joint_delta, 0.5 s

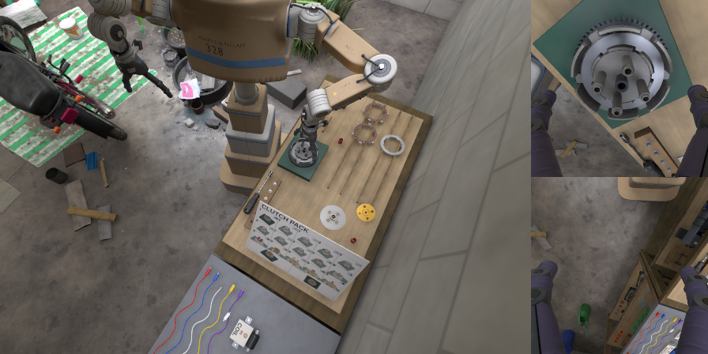R joints 143 27 -111 105 -84 46 72, 341 -228 1274, 0 0 -100, 0 100 0, 126, tips 0 -74 146, 0 74 147. L joints 88 58 -111 126 -69 -15 15, 280 329 954, 2 -4 -100, 77 64 -1, 126, tips 0 80 143, 0 -76 145. Torso joints 630. Base. Camera 861 304 1961, -37 -11 -92, -19 98 -4

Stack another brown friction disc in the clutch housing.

R500500500500500500500500 L509730497537488509307500t500499501i500499500
